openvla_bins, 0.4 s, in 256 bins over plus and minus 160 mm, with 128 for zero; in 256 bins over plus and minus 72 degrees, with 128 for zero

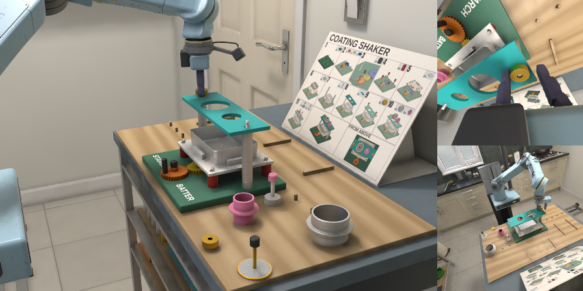R -42 -132 1182, 4 93 37, -4 -37 93, 41. Camera 1367, -2 -93 -38

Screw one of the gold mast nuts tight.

128 125 124 128 128 128 148
